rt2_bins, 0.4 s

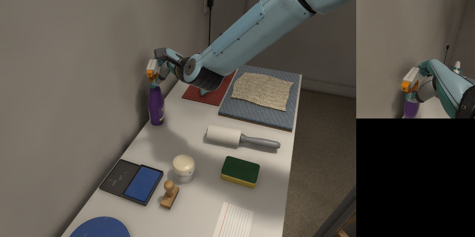R 694 -648 186, 46 -53 -71, -40 -84 36, 71, tips 15 7 125, 21 93 126, 4 92 125, -12 91 122, -26 88 109. Camera 883 36 608, -27 -71 -65, -92 38 -3

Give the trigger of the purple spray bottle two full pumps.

0 128 129 128 133 125 128 75 124 106 130 129 142 128 128 136 129 128 129 128 129 126 129
